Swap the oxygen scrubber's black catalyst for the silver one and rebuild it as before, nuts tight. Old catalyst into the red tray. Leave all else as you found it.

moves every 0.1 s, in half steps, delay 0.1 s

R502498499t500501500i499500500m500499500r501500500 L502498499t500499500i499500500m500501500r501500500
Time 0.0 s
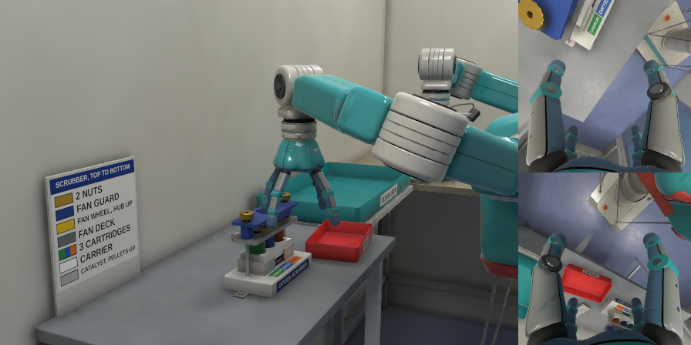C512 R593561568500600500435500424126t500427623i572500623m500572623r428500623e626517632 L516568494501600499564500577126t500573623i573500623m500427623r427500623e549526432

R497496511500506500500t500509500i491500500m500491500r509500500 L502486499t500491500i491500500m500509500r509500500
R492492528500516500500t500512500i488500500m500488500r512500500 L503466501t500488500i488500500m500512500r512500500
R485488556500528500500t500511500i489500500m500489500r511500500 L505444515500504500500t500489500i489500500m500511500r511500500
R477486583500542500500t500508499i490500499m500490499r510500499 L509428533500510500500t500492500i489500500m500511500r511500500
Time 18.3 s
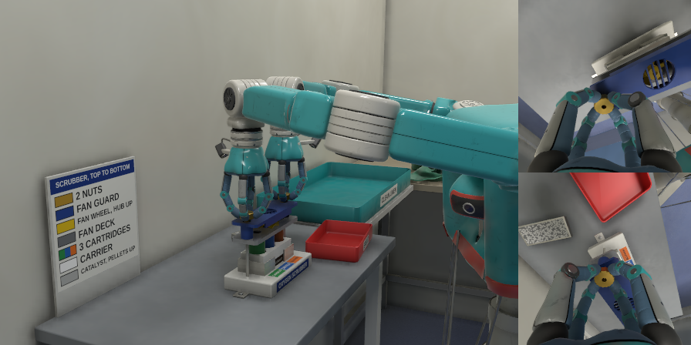C512 R512575557500600500486500401019t500484622i515500623m500516622r483500623e548530619 L493575519500600500513500599019t500515623i516500622m500483623r484500622e537526461

Ri470500478m500471479r532500478 Lt500477485
hold
hold
hold
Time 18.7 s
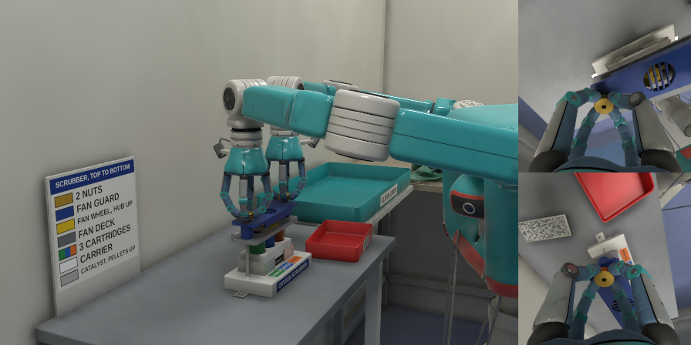C512 R512575557500600500487500401019t500484622i516500623m500516623r483500623e548530619 L493575519500600500512500599019t500515623i516500622m500482623r484500622e537526461

R501492497 L501492497
hold
Rt500522486i468500475m500469477r533500476 Lt500475484i468500477m500533476r532500477
Rt500525483i465500470m500466472r536500471 Lt500472481i465500473m500536472r535500472
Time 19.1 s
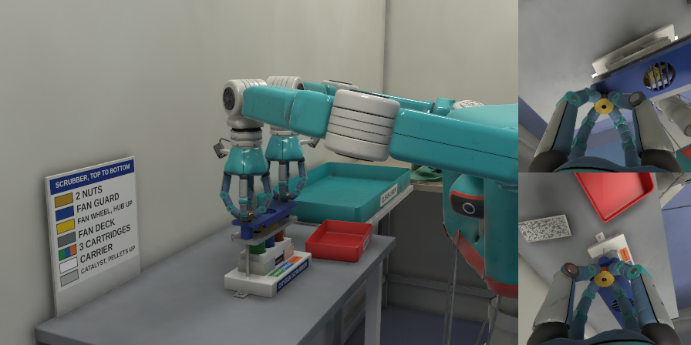C512 R512575557500600500487500401019t500484622i516500623m500516623r483500623e548530619 L493575519500600500512500599019t500515623i516500622m500483623r484500622e537526461

Rt500527481i462500466m500463468r539500467 Lt500470478i463500469m500539468r537500468
Rt500515492i477500486m500478487r523500487 Lt500483491i478500487m500523487r522500487
Rt500499500i500500501m500500501r500500501 Lt500501500i500500501m500500501r500500501
Rt500498500i502500500m500502500r499500500 Lt500502500i501500500m500499500r499500500
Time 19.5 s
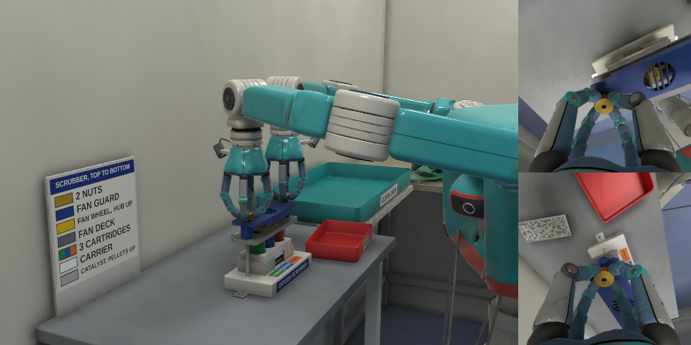C512 R512575557500600500487500401019t500484622i516500623m500516622r483500623e548530619 L493575519500600500512500599019t500515623i516500622m500483623r484500622e537526461

Rt500498500i502500500m500503500r497500500 Lt500503500i503500500m500497500r498500500
R489498516t500497499i503500499m500503499r497500499 L490498516t500503499i503500499m500497499r497500499
R468500549t500493500i509500499m500508500r492500499 L469500546t500508499i508500499m500492499r493500499
R475502550t500488501i514500499m500513500r488500500 L476500548t500513499i512500500m500487499r487500498
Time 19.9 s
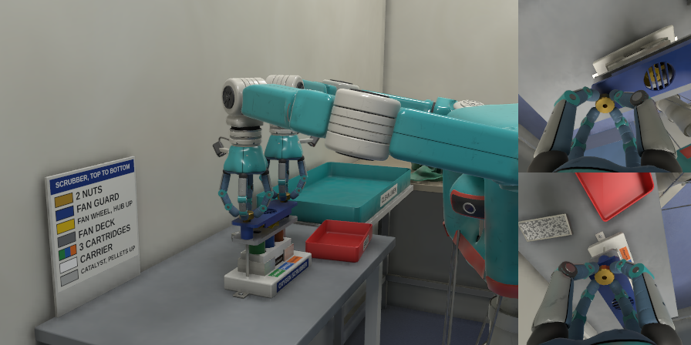C512 R511574558500600500488500401026t500480622i521500624m500520623r480500623e548529619 L492575519500600500512500599027t500519623i519500623m500479623r478500624e537526463

R509502522i509500497m500510499 L511500520t500511500m500489498r491500497
R551498488i506500499m500506499 L551498488m500494500r494500500
R573496486t500498500i501500500m500503500e511490528 L575496486r499500501
R565496491e508490516 L565494491m500504500
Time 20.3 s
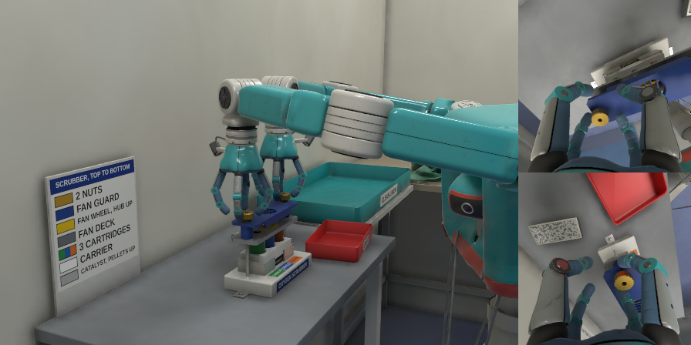C512 R511575562500600499487499401054t500469623i533500622m500536624r469500623e549530624 L492576524500600500512500599054t500531623i530500623m500464623r467500622e537526466

R517496475m500497500 L517496475i501500500m500504500
R486502444m500498500 L484504444
R491498427 L488500426
R495494441 L494498437
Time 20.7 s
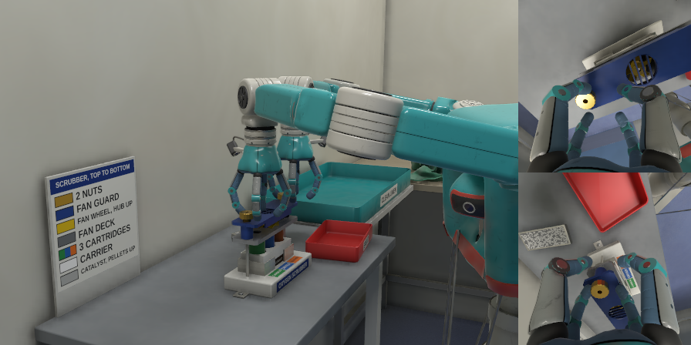C512 R516575557500600500487500401051t500469623i532500623m500533623r464500624e549529621 L498575519500600501512499599051t500532623i536500624m500468623r468500623e537525457

R476494485r504500499 L476492485i496500500
R446498516r502500499 L447496518i499500500
R426500512r501500500 L427498514
R437500508 L437502506
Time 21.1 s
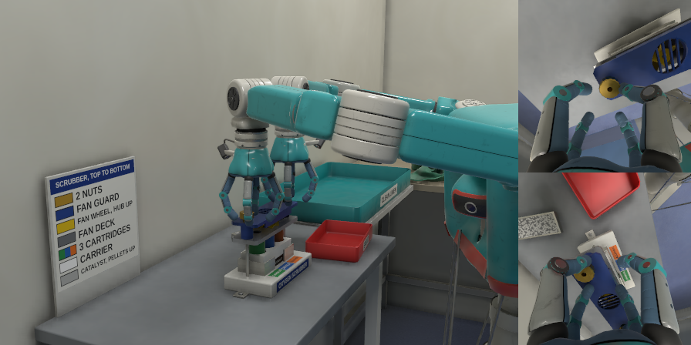C512 R513574552500600500487500401055t500463624i532500623m500532623r468500623e547529613 L494574514500600500513500599053t500535624i532500623m500468623r468500623e537526456

R487498525t500505499 L487500523t500496499
R518492555t500501500 L520490554t500499500
R513494572 L514492573
R507500561i495500499e513498553 L510496562
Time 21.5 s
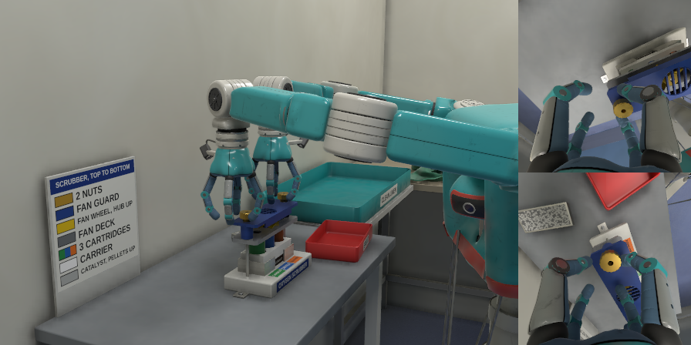C512 R507574556500600500487500401050t500469623i536500624m500532623r468500623e547530616 L488575518500600500512500599050t500532623i532500623m500468623r463500624e536527465

R527500518i494500499e511496532 L528500516r506500499
R556496484i498500500e506496517 L555496482
R573496486e510494524 L573498486r501500500
R561496493m500495499e507494515 L562494496e503488457
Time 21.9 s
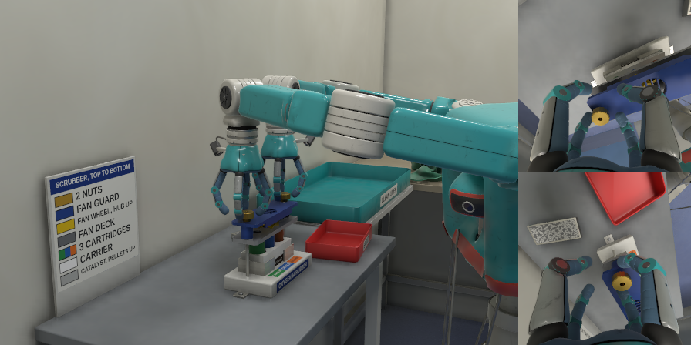C512 R511575562500600500487500401055t500468623i532500623m500536624r469500623e549530624 L493575523500600500512500599053t500532623i532500623m500465623r468500623e537526466

R517498475 L517496474
R488494443 L486494444
R493500427 L493504427
R495496439r505500499 L493500441i494500499
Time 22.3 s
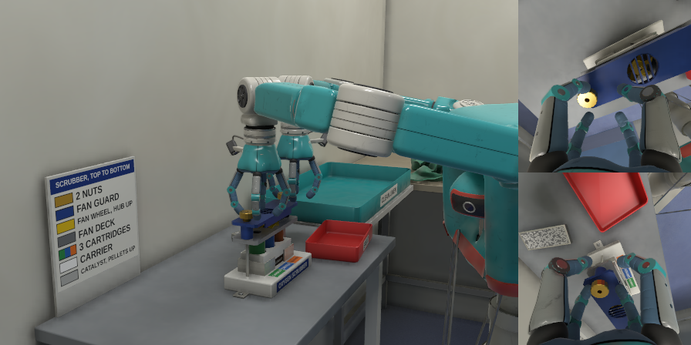C512 R517574557500600500487500401050t500468623i532500623m500532623r464500624e549529621 L498575519499600501512499599050t500532623i537500624m500468623r468500623e537524457

R476494485 L474494485
R447498518 L448496515
R427500514 L428498511
R439500507t500505499 L437500506t500496499
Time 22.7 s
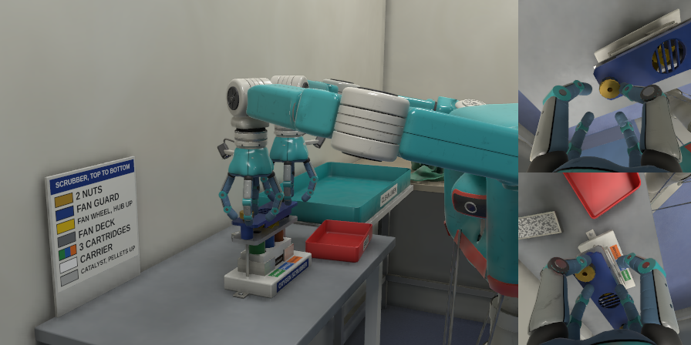C512 R512574552500600500487500401055t500464624i532500623m500532623r468500623e547529614 L494574514500600500513500599054t500535624i532500623m500468623r468500623e537525456

R487498523t500504499 L485500524
R516494556 L519492557499500503500
R513494572 L516494573
R510498562e513496553 L511496564
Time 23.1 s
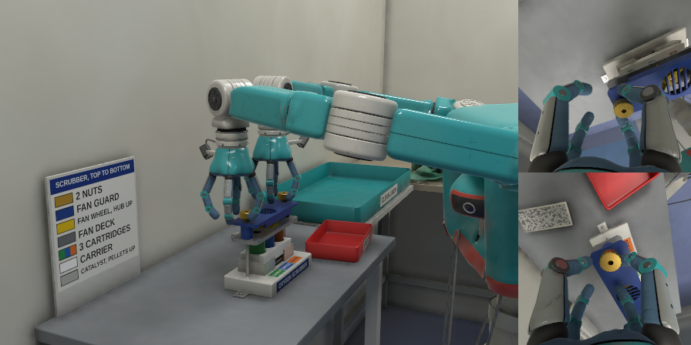C512 R507574556500600500487500401050t500469623i537500624m500532623r468500623e547530616 L488575518500600500512500599050t500532623i532500623m500468623r463500624e537526466

R527500518i494500499e511496532 L526500517r506500498
R556496484t500499500e506496517 L555496482r502500499
R573494486i499500500e511494528 L573496484
R563496492 L563494494
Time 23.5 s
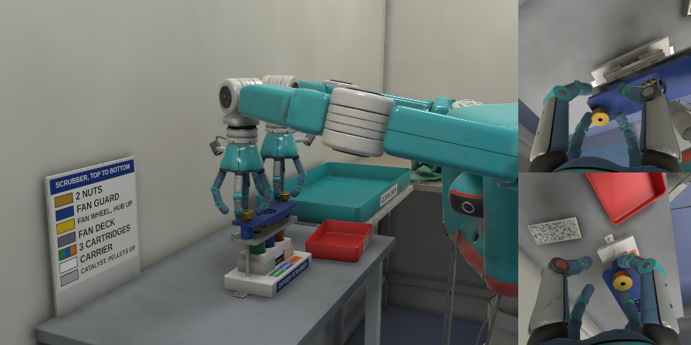C512 R511574562500600500487500401054t500469623i532500623m500536624r468500623e549529624 L492575523500600500512500599053t500532623i532500623m500465623r469500623e537525466

R515498476 L517496475
R488498443 L486498446
R493498427 L491500427
R495496441 L495498441
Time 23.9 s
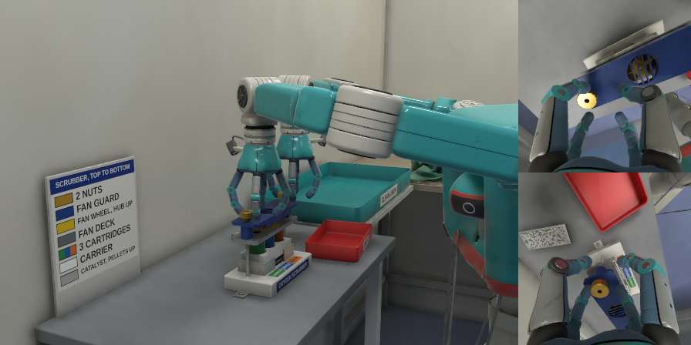C512 R516574557500600500487500401051t500468623i531500623m500532623r464500624e549528621 L498575519499600500512500599050t500532623i537500624m500468623r469500623e537525457

R474494485r504500499 L476494485
R447498518 L446498516
R428500513t500501500 L427498514
R439500507 L436500504
